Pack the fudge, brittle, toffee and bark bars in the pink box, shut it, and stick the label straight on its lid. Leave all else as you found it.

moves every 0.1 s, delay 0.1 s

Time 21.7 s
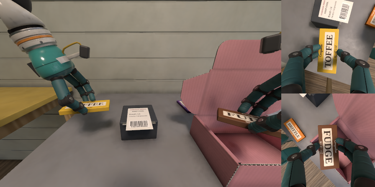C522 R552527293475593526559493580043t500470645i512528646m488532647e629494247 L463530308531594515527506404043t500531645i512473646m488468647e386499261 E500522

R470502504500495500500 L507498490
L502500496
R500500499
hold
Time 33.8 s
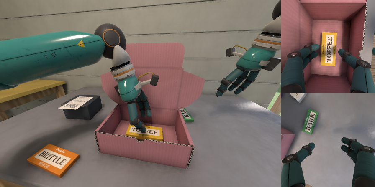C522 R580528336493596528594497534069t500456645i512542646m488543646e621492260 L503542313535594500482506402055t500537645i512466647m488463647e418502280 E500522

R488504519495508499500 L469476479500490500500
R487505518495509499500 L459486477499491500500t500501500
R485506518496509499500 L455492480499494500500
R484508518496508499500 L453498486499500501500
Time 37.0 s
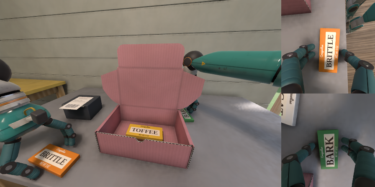C522 R551560355502599512600498499064t500459645i512538646m488542646e584501281 L442561294532595495471505404064t500542646i512461647m488460647e374503241 E500522

Rt500512500i500488500 L501503501t500488500i500512500m500512500
R499503500t500512500i500490500m500488500 Lt500488500i500511500m500512500
Rt500499500i500500499m500488500 Lt500499500i500501500m500512500
Rm500488500 Lt500489498i500507498m500505499
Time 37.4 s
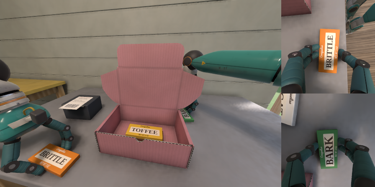C522 R551560355503599512600498499049t500467646i512532647m488534647e584501281 L442561294532595495471505404048t500535646i512470647m488469647e374503241 E500522

Rt500507498i500493498m500498499 Lt500478493i500515495m500512496
Rt500520495i500485497m500492498 Lt500469489i500521493m500518494
Rt500530491i500478495m500484496 Lm500519494
R500501500t500530490i500476494m500480495 L499501500t500470490i500520495m500521494
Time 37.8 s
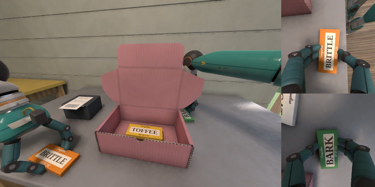C522 R551560355503599512600497499046t500469645i512532646m488532646e584501281 L442561294533594496471506404043t500532645i512474645m488469647e374503240 E500522

R500490500t500528490i500475493 L495491502t500471490i500519495
R501477500 L490477503
R502464501m500480495 L486462504i500520494m500523493
R505462498500499500500e507487502 L485457505
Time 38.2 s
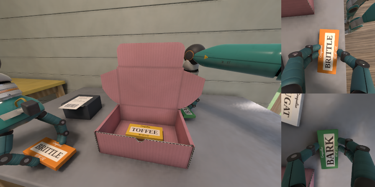C522 R552551355502599513600498499046t500469645i512532646m488532646e587498282 L438551295532595496472506404043t500531645i512473646m488468647e371497240 E500522

R517467494499496500500 L486458509499495500500
R529476491499493500500 L489462514499490500500
R536482489500492500500 L495471517500486500500
R537485487500491500500 L500480519500484499500
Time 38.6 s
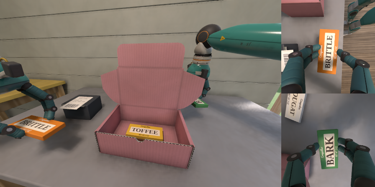C522 R563539351501599513600498508046t500469645i512532646m488532646e597494279 L434535301533595500485506401043t500531645i512473646m488468647e370489242 E500522

R537486484499489500500 L503487519500483499500
R534485480499488500500 L504490518500483500500
R530486475499487500500 L504491518500482500500
R526486470499486501500e530497475 L504492518500482500500
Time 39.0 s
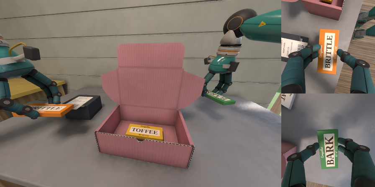C522 R578532343499599513597497525046t500469645i512532646m488532646e611490270 L435530309532594509511506401043t500531645i512473646m488468647e372488246 E500522

R521487466500485501500 L504492518500483500500
R517488464500485500500 L504491518501483500500
R515488463499485500500 L504491518501483500500e508503512
R512489465499486500500 L504492516500484500500
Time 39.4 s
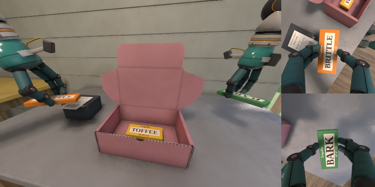C522 R585527329496599513590497544046t500469645i512532646m488532646e621489260 L437527317529594516533506406043t500531645i512473646m488468647e374488250 E500522

R507494478499492500500 L503496510500490500500
hold
hold
R500500501499500500500
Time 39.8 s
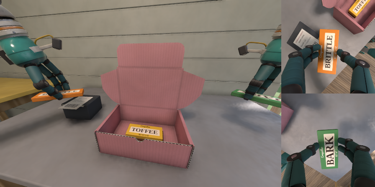C522 R588525322495599512585498553046t500469645i512532646m488532646e628486253 L438525320527594519544506411043t500531645i512473646m488468647e376489253 E500522

R500500500
B499500499
B495505493
B486513483
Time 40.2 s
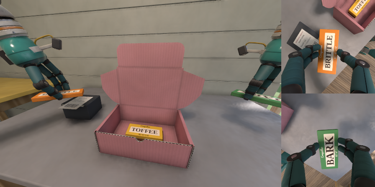C522 R588525322495599511585498553046t500469645i512532646m488532646e627486253 L437525320526594519544506411043t500531645i512473646m488468647e375489253 E500522

B477521472
B471527465
B469530462
B470528464
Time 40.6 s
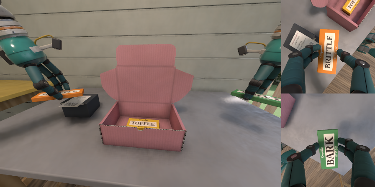C522 R588525322495599512585498553046t500469645i512532646m488532646e628486253 L438525320527594520544506411043t500531645i512473646m488468647e376489254 E500522

B476522470
B485514481
hold
hold
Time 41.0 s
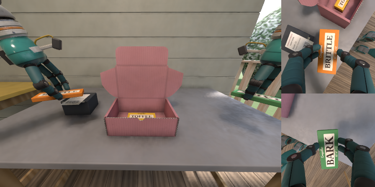C522 R588525322495599512585498553046t500469645i512532646m488532646e628486254 L438525320527594520544506411043t500531645i512473646m488468647e376489254 E500522

hold
Lt500473491m500524492
hold
hold
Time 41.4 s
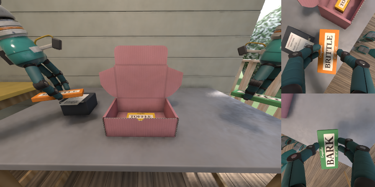C522 R588525322495599511585498553046t500469645i512532646m488532646e628486253 L438525320527594520544506411043t500531645i512473646m488468647e376489253 E500522

hold
L504499500
L522497499500501500500
L541495499500503500500
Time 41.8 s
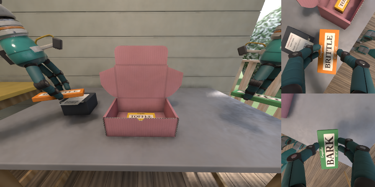C522 R588525322495599511585498553046t500469645i512532646m488532646e628486253 L442524320527594519544506410043t500531645i512473646m488468647e378489256 E500522

L550494499500503500500
L552494499500503500500
L550494499500503500500
L550493499500503500500
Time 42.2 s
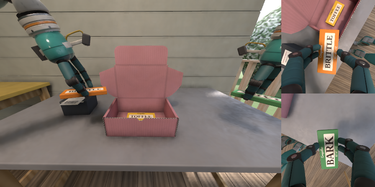C522 R588525322495599511585498553046t500469645i512532646m488532646e628486253 L464522320528594518539506408043t500531645i512473646m488468647e390491269 E500522

L550493498500504500500
L550494499500504499500
L545498503500506499500e537502520
L537502507500510500500e533502516
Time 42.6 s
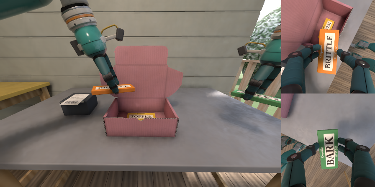C522 R588525322495599511585498553046t500469645i512532646m488532646e628486253 L485520320529594516533506406043t500531645i512473646m488468647e406491279 E500522

L519508513500514500500
L504514518500516500500
L504522517500516499500
L513528514500514499500
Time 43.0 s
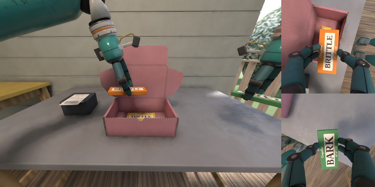C522 R588525322495599511585498553046t500469645i512532646m488532646e628486253 L491526326532594508511505401043t500531645i512473646m488468647e413492282 E500522

L523531509500509500500
L528528504501505500500
L518517501
L505505500
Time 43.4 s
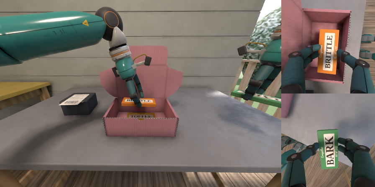C522 R588525322495599511585498553046t500469645i512532646m488532646e627486253 L500537329533594505501505400043t500531645i512473646m488468647e421496284 E500522

L500500500500500500500
hold
hold
L500512508500501500500
